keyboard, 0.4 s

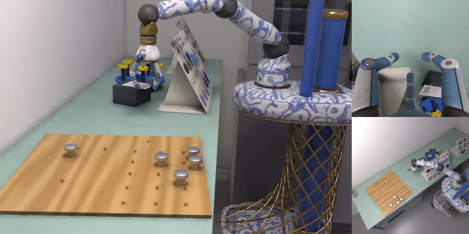R -93 391 1547, 0 100 0, -71 0 70, 57, tips 0 -36 147, 31 18 147, -32 18 147. Base. Camera 530, 1 32 95, 100 -2 0

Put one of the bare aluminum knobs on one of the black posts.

> d67 f9 s68 e1
